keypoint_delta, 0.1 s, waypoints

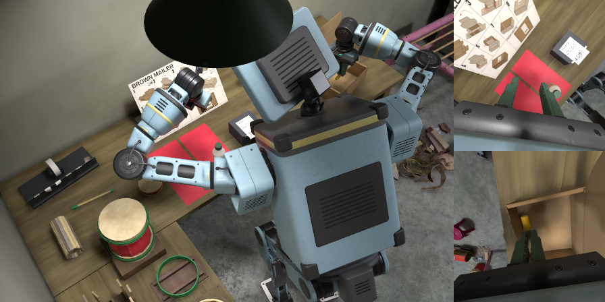R 426 1402 1420, 7 100 -6, -75 9 66, 7. L -141 1260 1126, 2 93 36, 88 16 -45, 40. Base. Camera 1531, -2 81 59, 100 3 0

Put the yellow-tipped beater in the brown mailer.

R510550490497500503503500497 L501500500499499501498499500
